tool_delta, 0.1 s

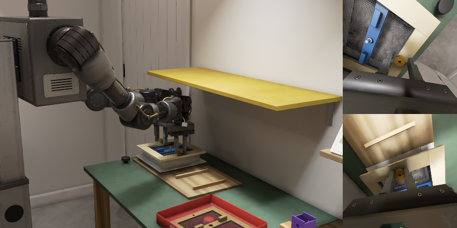R 40 599 1759, 0 100 0, -93 0 -38, 26. L -49 600 1910, 0 100 0, -75 1 66, 42. Base. Camera 1456, 0 24 97, 100 0 0

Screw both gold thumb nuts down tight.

R500501500500500499476 L500500499500499473500
